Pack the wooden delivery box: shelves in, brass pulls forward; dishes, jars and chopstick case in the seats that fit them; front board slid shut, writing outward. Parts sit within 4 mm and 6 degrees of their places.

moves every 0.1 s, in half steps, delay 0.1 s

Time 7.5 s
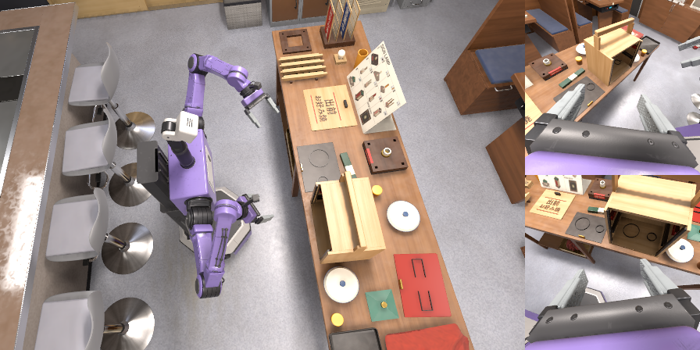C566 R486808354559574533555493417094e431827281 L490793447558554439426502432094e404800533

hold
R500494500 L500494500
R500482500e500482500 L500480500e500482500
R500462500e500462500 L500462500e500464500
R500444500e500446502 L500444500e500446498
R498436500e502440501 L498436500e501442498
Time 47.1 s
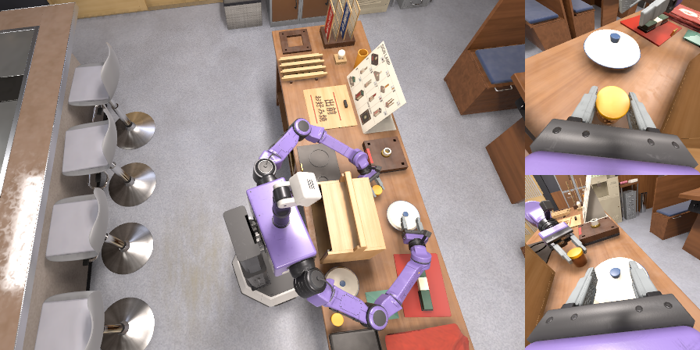C566 R657877362509535593600500491058e591846255 L630890400553555435423500436052e526828458

L496390499500502500500
L494368499e484422512
L492358500e480418511
L488354501498502500500e477416507
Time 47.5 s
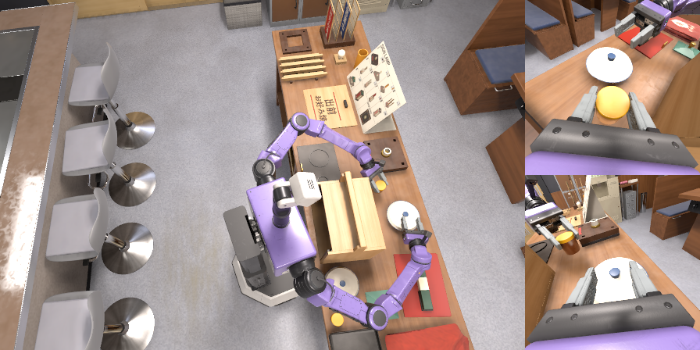C566 R657877362509535593600500491058e591846255 L629874400553555435422500437052e524821459

L484352500498504500500e473422506
L477352497
L471354499500504500500
L465354498
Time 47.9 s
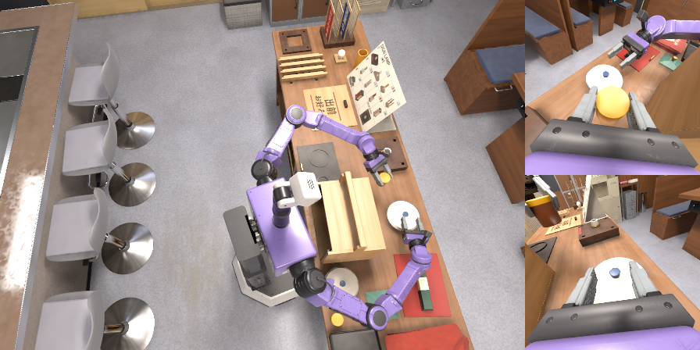C566 R657877362509535593600500491058e591846255 L626850400552554434422500438052e519807461

R498500500 L458356496500504500500
L449358494
L445362493500504500500
L438364492
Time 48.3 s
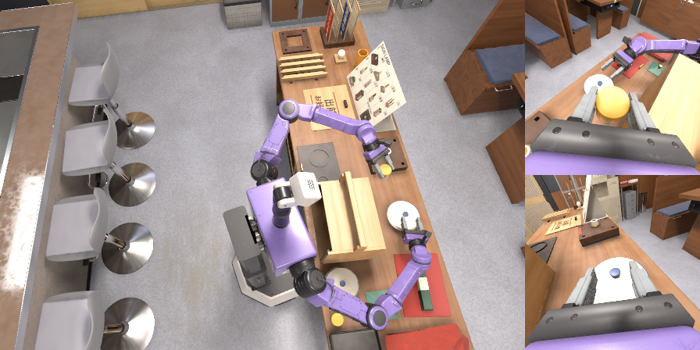C566 R657877362509535593600500491058e591846255 L618824399551554433421500439052e510796462

L436364491500504500500
L432366489e452454495
L434372489500504500500
L442392491
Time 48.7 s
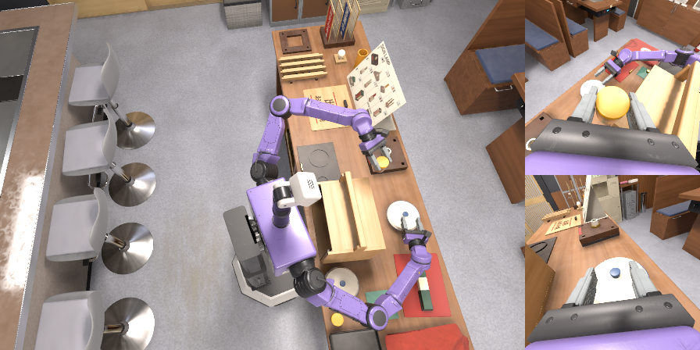C566 R657877362509535593600500491058e591846255 L608803398550554433420500440052e502789461

L455418492
L472450494
L487474497
hold
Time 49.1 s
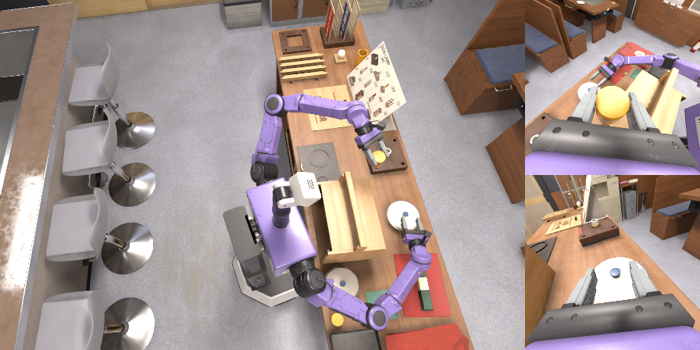C566 R657877362509535593600500491058e591846255 L602792397549555432419500441052e499786461

hold
hold
R501508514500502498500
R503520530
R503534549
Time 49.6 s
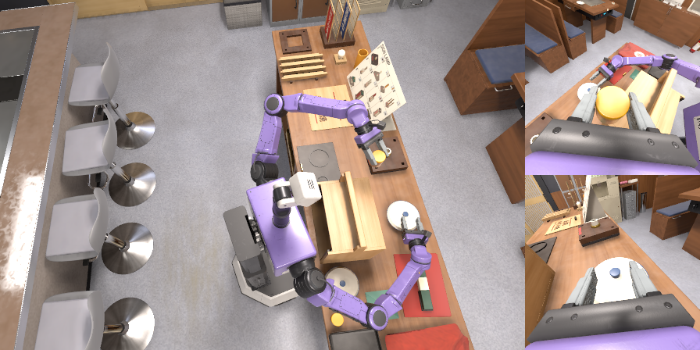C566 R657877362509535593600500490058e591846255 L602792397549554432419500441052e499786461

R505540556
R504542552
R503538540
R502530526
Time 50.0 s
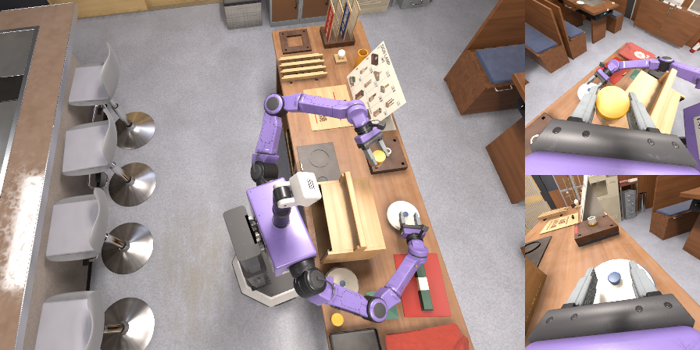C566 R658883371510535593599499490058e592849263 L602792397549555432419500441052e499786461

R501520514
hold
R499504502
hold
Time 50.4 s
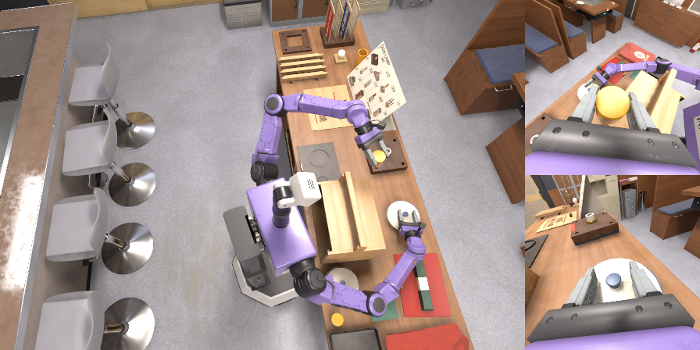C566 R658887374510535593599499490058e593851267 L602792397549555432419500441052e499786461

R500500500502500500460
R500500500502500500460
R500500500500500500474
hold
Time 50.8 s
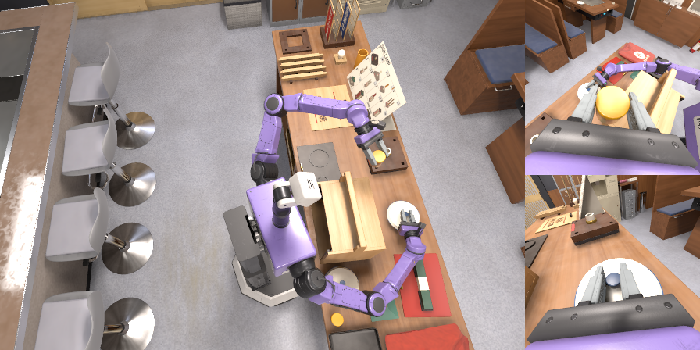C566 R658887374510534593599499490026e592851267 L602792397549554432419500441052e499786461

hold
hold
R500482500
R500464498
